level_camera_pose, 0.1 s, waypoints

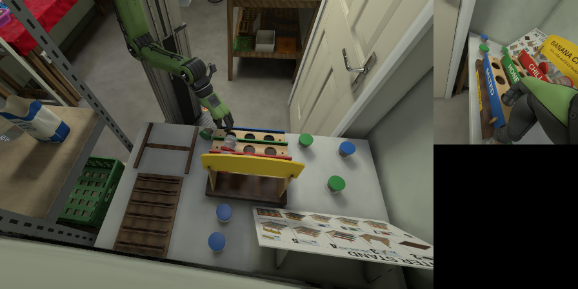R -20 649 492, 0 100 0, 68 0 -74, 56, tips 15 11 124, 24 83 125, 6 83 125, -10 40 66. Base. Camera 741, -5 85 52, 100 6 0
R495662373500600500568500426056t500500500i500500500m500500500r500500500 B500500500

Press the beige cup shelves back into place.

R493666373500600501566500425056t501500500i500500501m500499501
